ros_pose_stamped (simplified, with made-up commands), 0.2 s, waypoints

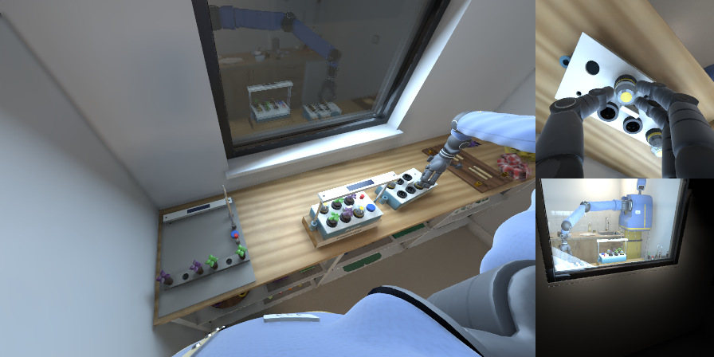R 621 -995 121, 0 0 -100, -70 71 0, 33, tips 0 -28 177, 15 27 178, -15 28 178. Base. Camera 133 -29 885, 66 -14 -74, -21 -98 -1
pose: {position: {x: 0.6207, y: -0.9953, z: 0.1212}, orientation: {x: 0.379, y: -0.925, z: 0.001, w: 0.003}}
gripper: {position: 0.0333}
thumb: {thumb_x: 0.0000, thumb_y: -0.0283, thumb_z: 0.1769}
index: {index_x: 0.0152, index_y: 0.0272, index_z: 0.1781}
middle: {middle_x: -0.0152, middle_y: 0.0278, middle_z: 0.1780}
base: {forward: 0.0000, left: 0.0000, turn_left: 0.000}

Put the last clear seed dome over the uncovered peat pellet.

pose: {position: {x: 0.6208, y: -0.9961, z: 0.1208}, orientation: {x: 0.380, y: -0.925, z: 0.001, w: 0.004}}
gripper: {position: 0.0397}
thumb: {thumb_x: 0.0000, thumb_y: -0.0318, thumb_z: 0.1769}
index: {index_x: 0.0152, index_y: 0.0318, index_z: 0.1781}
middle: {middle_x: -0.0152, middle_y: 0.0323, middle_z: 0.1780}
base: {forward: -0.0001, left: -0.0001, turn_left: 0.000}
